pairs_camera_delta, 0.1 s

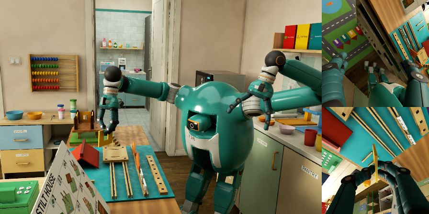R -227 96 1194, -12 99 -4, 85 9 -52, 0, tips 0 -7 145, 12 9 146, -12 9 146. L 327 41 1087, -40 91 10, -84 -40 36, 126, tips 0 75 145, 12 -73 147, -12 -73 147. Base. Camera 578, 3 -98 -21

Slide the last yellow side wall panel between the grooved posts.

R: position x=-21 y=-28 z=+15 rotation rx=-0.6 ry=+8.8 rz=+1.7 thumb thumb_x=+0 thumb_y=+22 thumb_z=-13 index index_x=+0 index_y=-17 index_z=-8 middle middle_x=+0 middle_y=-17 middle_z=-8 | L: position x=+0 y=+0 z=+0 thumb thumb_x=+0 thumb_y=+0 thumb_z=+0 index index_x=+0 index_y=-1 index_z=+0 middle middle_x=+0 middle_y=-1 middle_z=+0 | base forward=+0 left=+0 turn_left=+0.0
